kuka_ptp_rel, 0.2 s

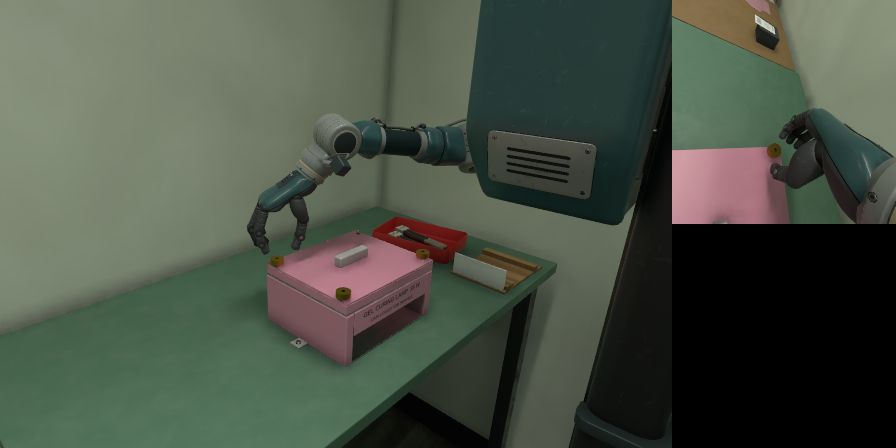R joints 50 34 -67 109 50 -62 13, 483 37 964, 1 0 -100, 57 82 0, 41, tips 14 20 124, 21 76 125, 4 75 125, -12 73 122, -28 76 109. Torso joints 808. Camera -114 592 1322, 60 -71 -36, -76 -65 3

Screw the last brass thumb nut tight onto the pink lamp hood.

PTP_REL {A1 0.99, A2 5.41, A3 1.66, A4 2.60, A5 6.54, A6 0.63, A7 -5.54}
GRIP(41.0)
